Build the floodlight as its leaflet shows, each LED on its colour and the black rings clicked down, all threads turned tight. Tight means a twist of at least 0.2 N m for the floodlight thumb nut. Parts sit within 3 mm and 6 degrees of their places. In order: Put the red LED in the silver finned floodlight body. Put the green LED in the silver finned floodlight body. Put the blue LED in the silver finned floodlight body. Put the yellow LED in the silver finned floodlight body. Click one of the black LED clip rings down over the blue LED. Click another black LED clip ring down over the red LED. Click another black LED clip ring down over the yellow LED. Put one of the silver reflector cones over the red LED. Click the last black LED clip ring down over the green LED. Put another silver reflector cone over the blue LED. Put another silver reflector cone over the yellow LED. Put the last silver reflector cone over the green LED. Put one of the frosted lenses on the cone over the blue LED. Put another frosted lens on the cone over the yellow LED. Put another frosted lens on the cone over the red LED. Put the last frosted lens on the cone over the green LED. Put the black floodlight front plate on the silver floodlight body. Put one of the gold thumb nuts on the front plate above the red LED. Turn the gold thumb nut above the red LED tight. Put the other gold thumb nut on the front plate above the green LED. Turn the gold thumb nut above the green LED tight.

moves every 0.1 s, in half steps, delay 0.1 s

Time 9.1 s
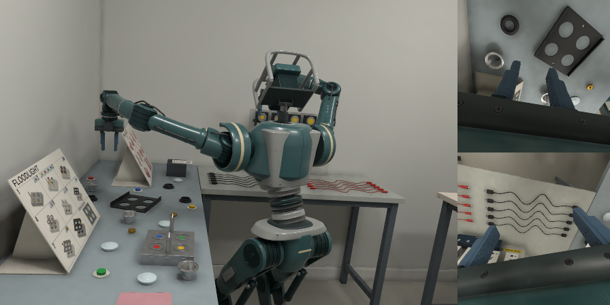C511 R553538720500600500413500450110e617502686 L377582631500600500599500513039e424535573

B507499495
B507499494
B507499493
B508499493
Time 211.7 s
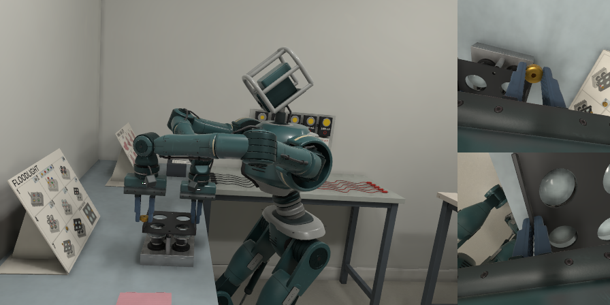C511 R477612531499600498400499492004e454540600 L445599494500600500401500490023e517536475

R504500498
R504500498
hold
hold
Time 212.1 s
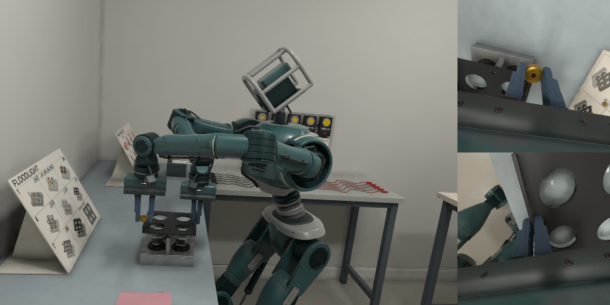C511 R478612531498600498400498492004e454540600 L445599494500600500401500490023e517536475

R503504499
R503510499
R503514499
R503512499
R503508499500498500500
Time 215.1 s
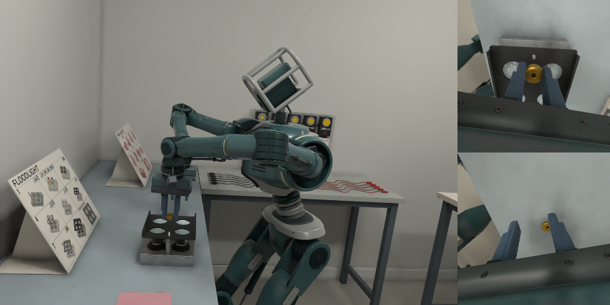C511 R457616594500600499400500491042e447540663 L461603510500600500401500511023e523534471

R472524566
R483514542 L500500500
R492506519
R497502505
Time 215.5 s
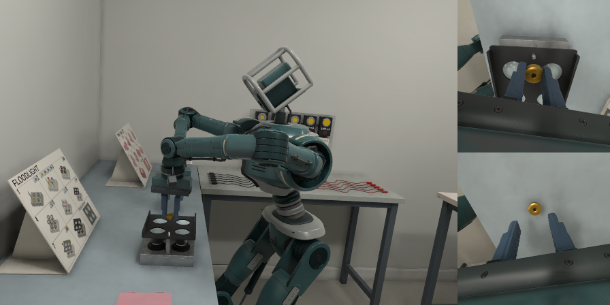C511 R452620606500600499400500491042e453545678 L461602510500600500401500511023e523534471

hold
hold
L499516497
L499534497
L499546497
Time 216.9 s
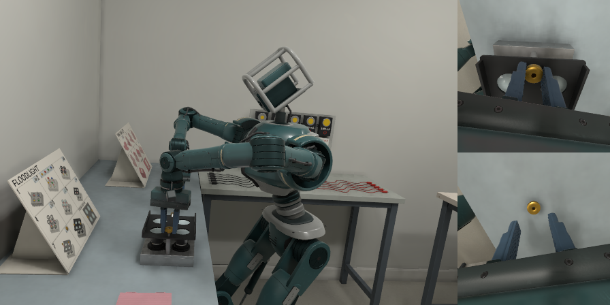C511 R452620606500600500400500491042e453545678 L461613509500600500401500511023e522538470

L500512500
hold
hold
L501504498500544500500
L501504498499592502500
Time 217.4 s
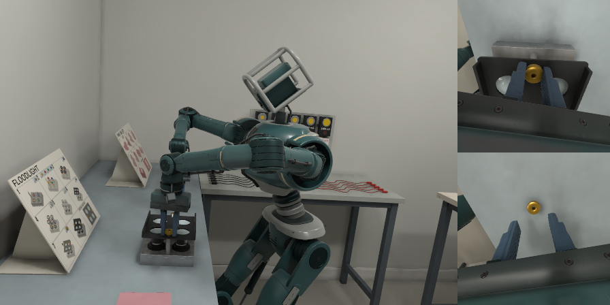C511 R452620606500600500400500491042e453545678 L461615509500600500401500511023e522539470

L501504498501614503500
L501504498502616501500e502508497
L501504498502616501500
L501504498502616501500
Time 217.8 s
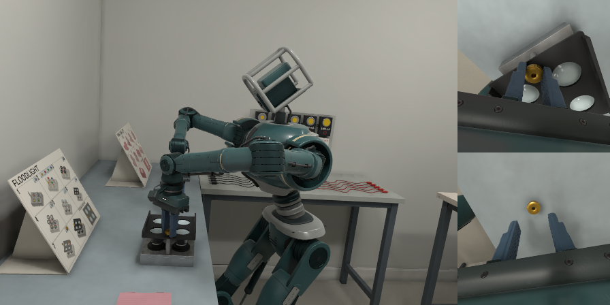C511 R452620606500600500400500491042e453545678 L461615509500600500432500573023e522541470

L501504498502616501500
L501504498501616503500e501506498
L501504498501616503500
L501504498502618501500
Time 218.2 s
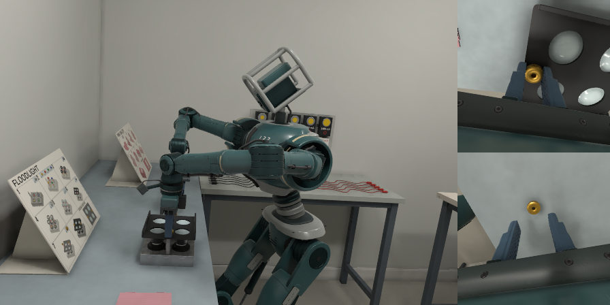C511 R452620606500600500400500491042e453545678 L461615509500600500508500600023e522543469

L501504498500618500500
L501504498499616502500
L501504498502616501500e501504498
L501504496502616501500
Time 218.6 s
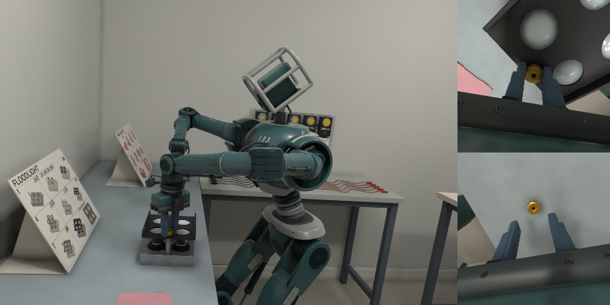C511 R452620606500600500400500491042e453545678 L461615509500600500579500561023e522545469

R500500500 L499504497501616503500
L499504497501616503500
L499504497501616503500
L499504497501618503500e500502500
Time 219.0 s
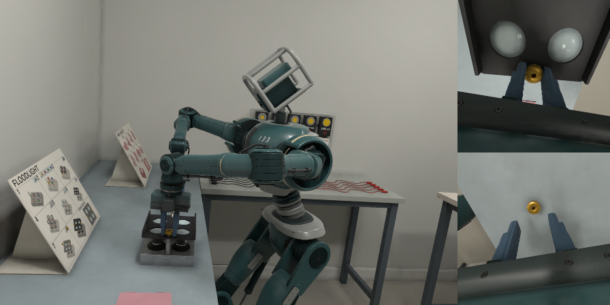C511 R452620606500600500400500491042e453545678 L461615509500600500599500484023e522546469

L499504497501618503500
L499504497501616503500
L499504497501616503500
L499504497501616503500
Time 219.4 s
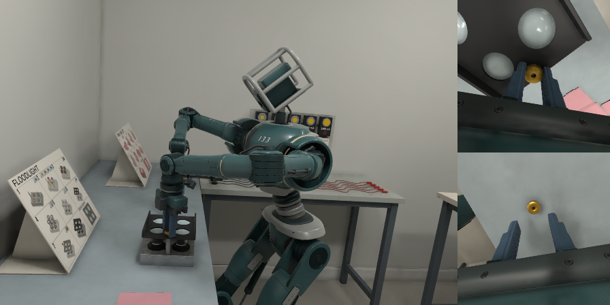C511 R452620606500600500400500491042e453545678 L461615509500600500555500416023e522547469

L499504497501616503500e500500500
L499504497501610503500
L499504497500572500500
L499502497500528500500
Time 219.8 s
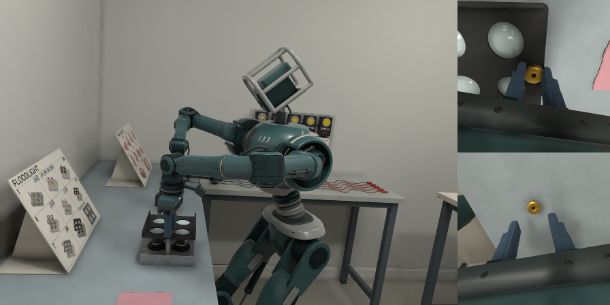C511 R452620606500600500400500491042e453545678 L461615509500600500477500403023e523547468

hold
hold
L499504497500500500510
L499504497500500500509
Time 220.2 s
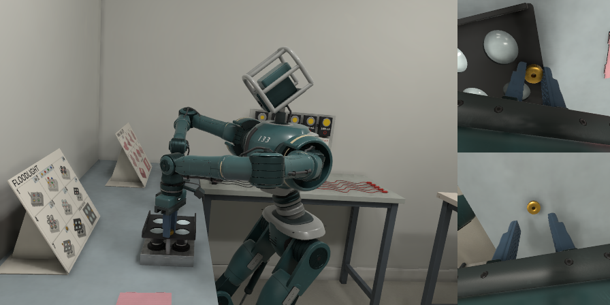C511 R452620606500600500400500491042e453545678 L461615509500600500465500406023e522547468

hold
hold
L499498502500476500500
L499498502500434500500
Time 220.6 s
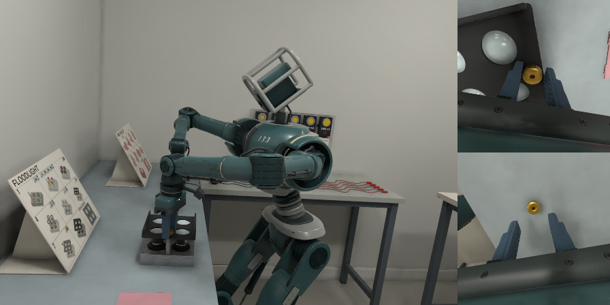C511 R452620606500600500400500491042e453545678 L461615509500600500466500406032e523548468

L500498500500404500500
L500500500500392500500
L500500500499392497500
L500500500499392497500e498488503
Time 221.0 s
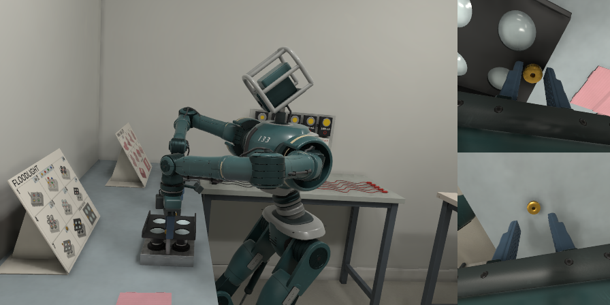C511 R452620606500600500400500491042e453545678 L461615509500600500533500406032e523548468

L500500500501390498500
L500500500500390500500
L500500500500390500500
L500500500498390499500
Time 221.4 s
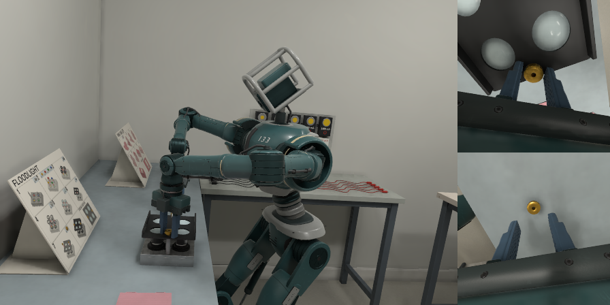C511 R452620606500600500400500491042e453545678 L461615509500600500590500456032e522546469

L500500500499390497500
L500500500501392498500e498490503
L500500500500392500500
L500498500500390500500
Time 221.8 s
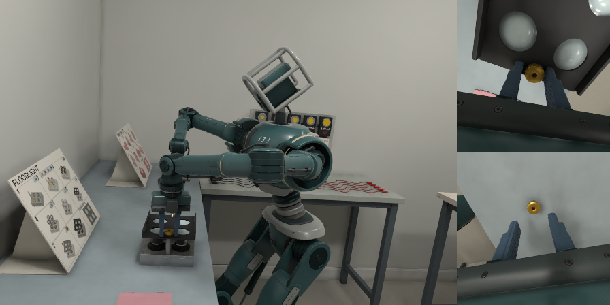C511 R452620606500600500400500491042e453545678 L461615509500600500595500533032e522545469

L500498500500390500500
L501500498501390498500
L500500500499392497500e498490503
L500500500499392497500
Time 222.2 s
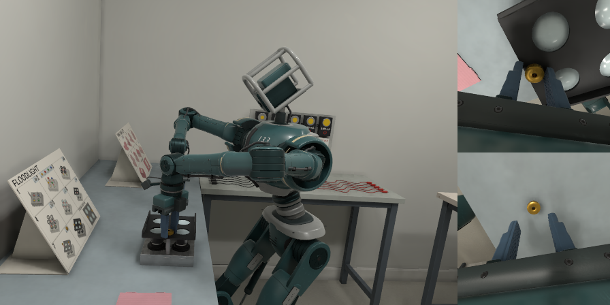C511 R452620606500600500400500491042e453545678 L461615509500600500544500590032e522544469

L499498502498390499500
L500500500500390500500
L500500500500390500500
L500500500500390500500e501486503
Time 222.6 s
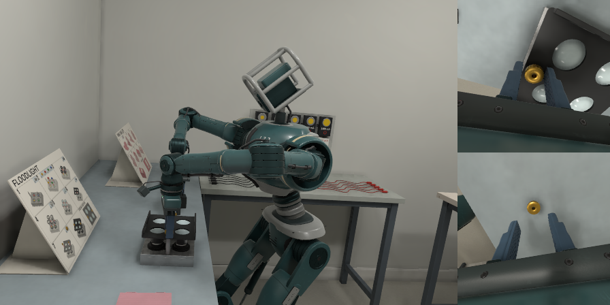C511 R452620606500600500400500491042e453545678 L461615509500600500467500595032e522542469

L500500500499392497500
L500500500499392497500
L500500500501390498500
L500498500500390500500
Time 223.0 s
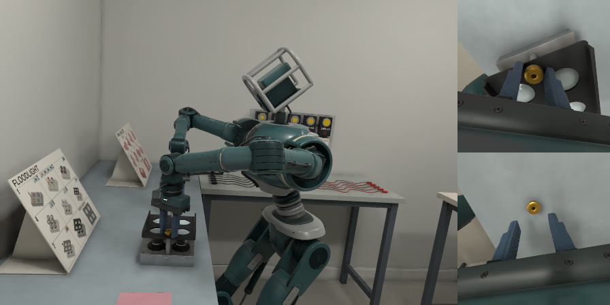C511 R452620606500600500400500491042e453545678 L461615509500600500410500544032e522540470

L500498500498390499500
L500500500498392499500e498484506
L500500500500414500500
L500500500500456500500
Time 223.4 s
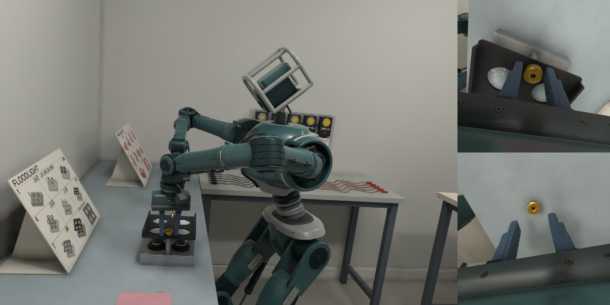C511 R452620606500600500400500491042e453545678 L461615509500600500405500469032e522538471

L500500500501488498500
hold
L500500500500500500489
hold
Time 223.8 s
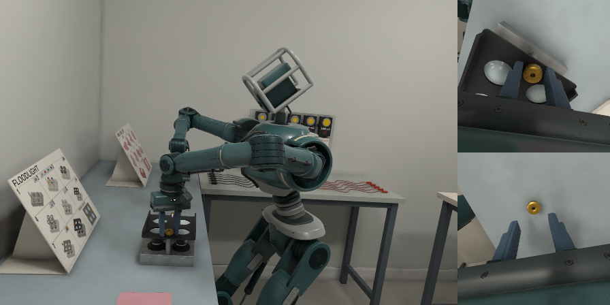C511 R452620606500600500400500491042e453545678 L461615509500600500409500458032e521537471

hold
hold
L500500500500524500500
L500500500500566500500
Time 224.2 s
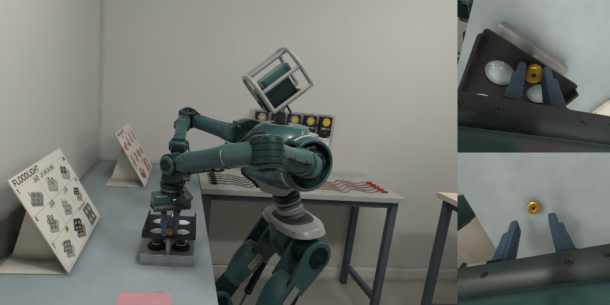C511 R452620606500600500400500491042e453545678 L461615509500600500409500459024e522537471

L500500500502596501500
L500500500501608503500
L500500500501610503500e502506497
L500500500499610502500
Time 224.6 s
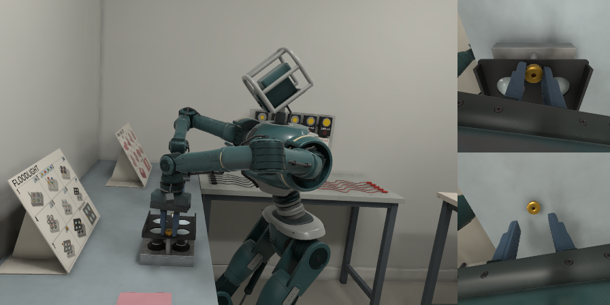C511 R452620606500600500400500491042e453545678 L461615509500600500403500526024e522540470

L501500498499610502500
L501500498500610500500
L501500498500610500500e502506497
L501500498502608501500
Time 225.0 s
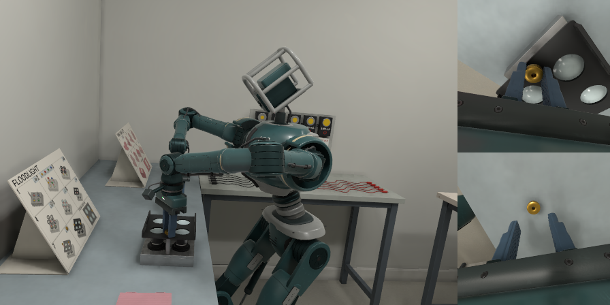C511 R452620606500600500400500491042e453545678 L461615509500600500450500587024e522542470

L501500498501608503500
L501500498501610503500
L501500498499610502500e500500500
L501500498500610500500
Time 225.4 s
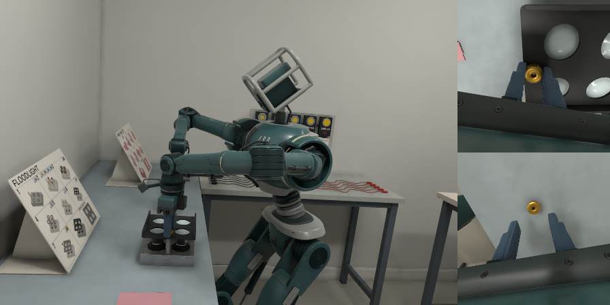C511 R452620606500600500400500491042e453545678 L461615509500600500526500597024e522543469

L501500498500608500500
L502500497500608500500
L502500497499608502500
L501500496499610502500e501506498
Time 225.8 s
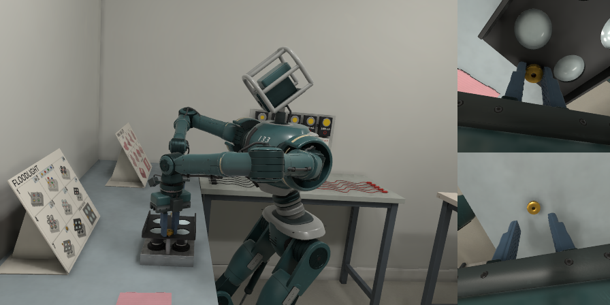C511 R452620606500600500400500491042e453545678 L461615509500600500586500550024e522544469

L499500497502610501500
L499500497500610500500
L499500497499608502500e500500500
L499500497499608502500
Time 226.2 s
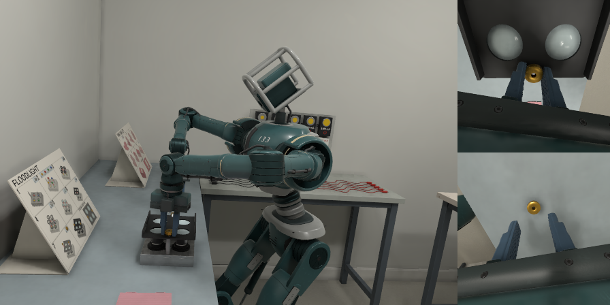C511 R452620606500600500400500491042e453545678 L461615509500600500597500474024e522546469

L499500497501610503500
L499500497501610503500
L499500497499610502500e500502500
L499500497499610502500
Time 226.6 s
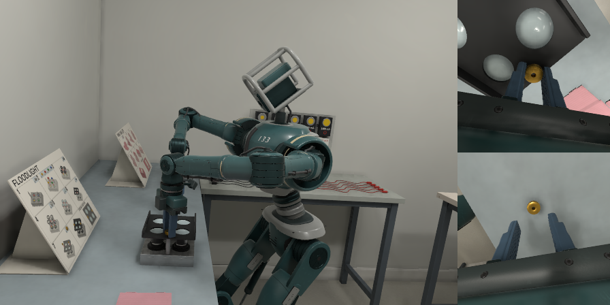C511 R452620606500600500400500491042e453545678 L461615509500600500550500414024e523547468

L499500497499608502500
L499500497501608503500e500500500
L499500497500586500500
L499500497500546500500
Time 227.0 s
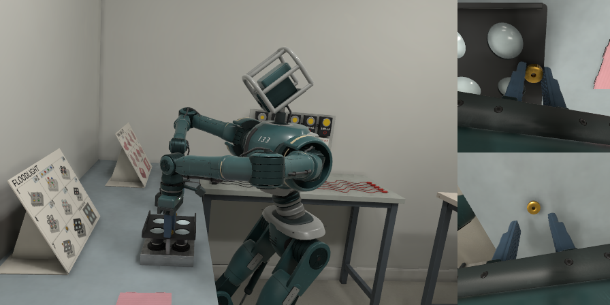C511 R452620606500600500400500491042e453545678 L461615509500600500476500403024e523548468

hold
hold
hold
L499500497499498502508
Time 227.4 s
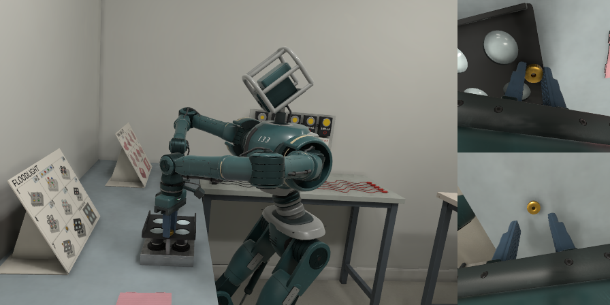C511 R452620606500600500400500491042e453545678 L461615509500600500464501407024e523548468

hold
hold
hold
L499500502501476498500
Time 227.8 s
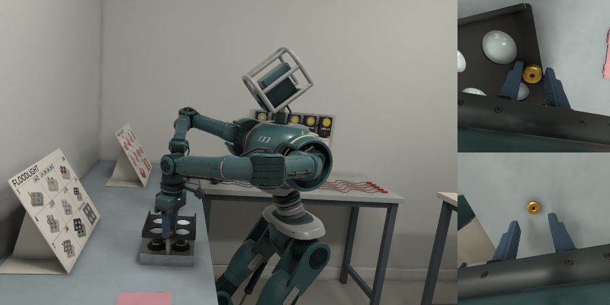C511 R452620606500600500400500491042e453545678 L461615509500600500465500406032e523548468

L499500502501434498500
L500500500499404497500
L500500500498394499500
L500500500500390500500
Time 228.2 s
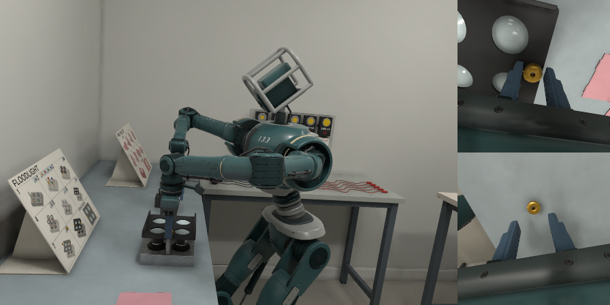C511 R452620606500600500400500491042e453545678 L461615509501600500513500401032e522548468

L502500501500390500500e503490499
L500500500501390498500
L500500500499392497500
L500500500499390497500
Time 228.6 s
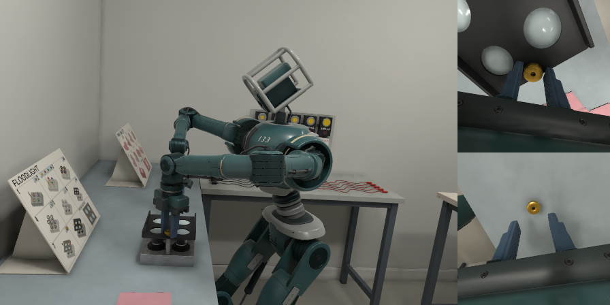C511 R452620606500600500400500491042e453545678 L461615509500600500580500440032e523546468

L500500500500390500500
L500500500500390500500e503492499
L500500500500392500500
L500500500499392497500
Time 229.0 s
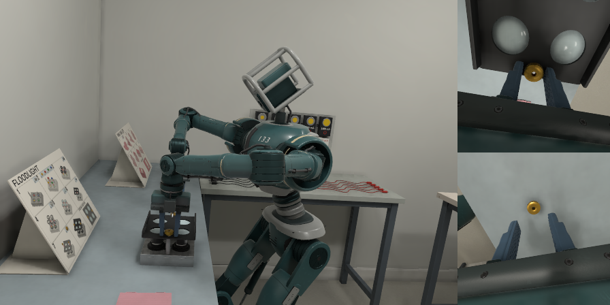C511 R452620606500600500400500491042e453545678 L461615509500600500599500514032e523546468

L500500500499390497500
L500500500500390500500e498490503
L500500500500390500500
L500500500500392500500
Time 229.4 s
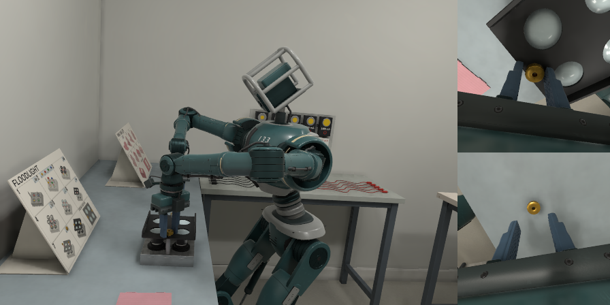C511 R452620606500600500400500491042e453545678 L461615509500600500561500580032e522544469

L500500500499390497500
L500500500499390497500
L500500500500390500500e501486503
L500500500500390500500
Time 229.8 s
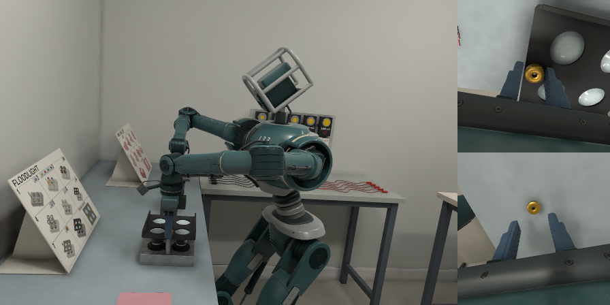C511 R452620606500600500400500491042e453545678 L461615509500600500486500599032e522543469

L500500500500392500500
L500500500499392497500
L500500500499392497500
L500500500501390498500
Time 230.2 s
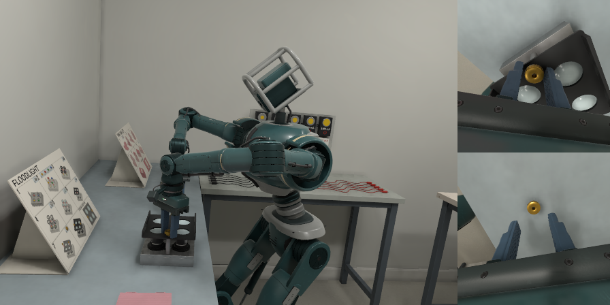C511 R452620606500600500400500491042e453545678 L461615509500600500421500561032e522541470

L500500500500390500500e499486504
L500500500498390499500
L500500500498392499500
L500500500501414498500
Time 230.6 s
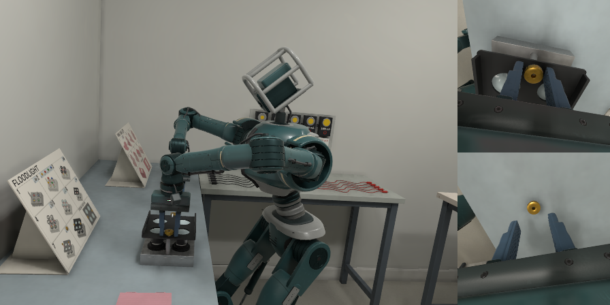C511 R452620606500600500400500491042e453545678 L461615509500600500401500486032e522539471

L500500500501456498500
L500500500500488500500
hold
L500500500500500500490
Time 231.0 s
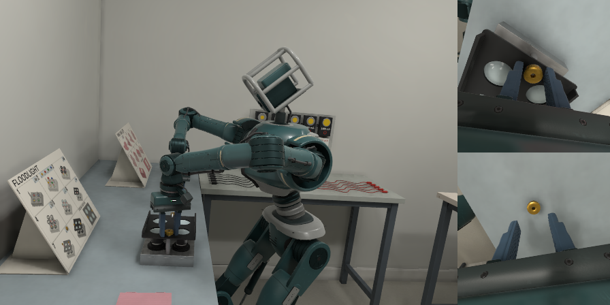C511 R452620606500600500400500491042e453545678 L461615509500600500409500458032e522538471

hold
hold
hold
L500500500500524500500
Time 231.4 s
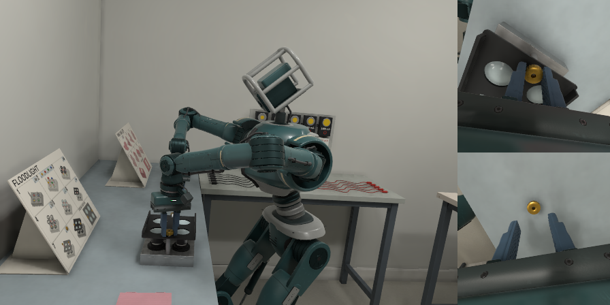C511 R452620606500600500400500491042e453545678 L461615509500600500409500458024e522538471

L500500500499566502497
L500500500501598503500
L500500500502608501500e502506497
L500500500500608500500
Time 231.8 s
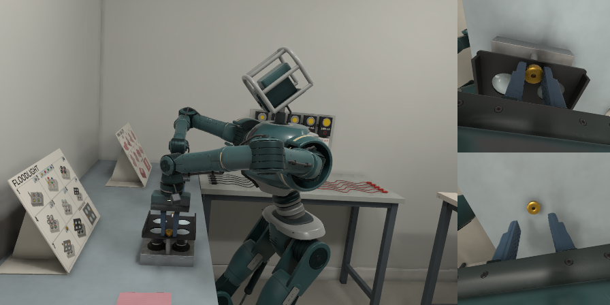C511 R452620606500600500400500491042e453545678 L461615509500600500400500506024e522540470

L500500500499610502500
L500500500501610503500
L502500501502610501500
L503500499500610500500e501504498
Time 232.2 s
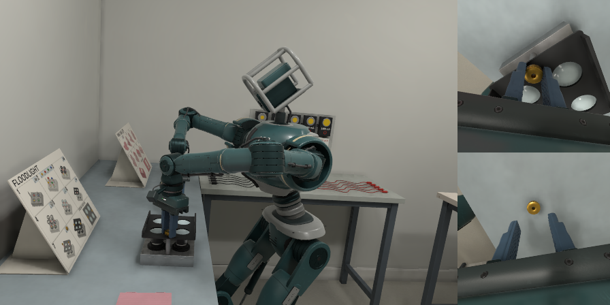C511 R452620606500600500400500491042e453545678 L460615509500600500434500575024e522541470

L503500499499608502500
L503500499499610502500
L503500499502610501500
L501500498500610500500e501504498
